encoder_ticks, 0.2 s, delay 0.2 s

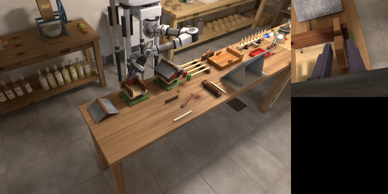R joints -30 99 99 141 115 36 -34, 478 -350 975, 0 -71 -71, -100 0 0, 25. Torso joints 680. Base. Camera 1518 -877 1873, -61 39 -69, 54 84 0
1701,3173,3174,3650,3355,2462,1665,25,680,0,0,2048

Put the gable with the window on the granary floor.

1689,3217,3106,3656,3269,2468,1673,60,680,0,0,2048
